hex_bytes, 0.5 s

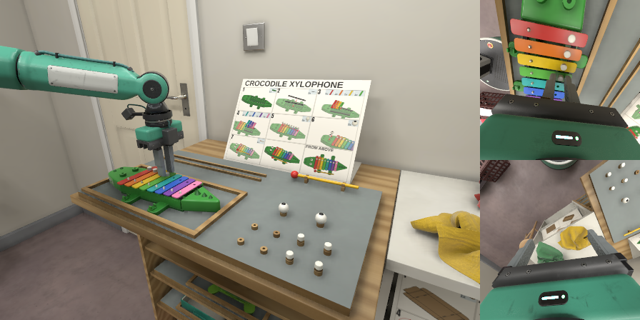R 317 55 214, 0 100 0, -57 0 82, 110. L -203 265 631, 0 100 1, 53 -1 85, 19. Base. Camera 336, -1 36 93, 100 4 0

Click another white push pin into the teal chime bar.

8008008008008008000003F0796770800800800CB9800800800
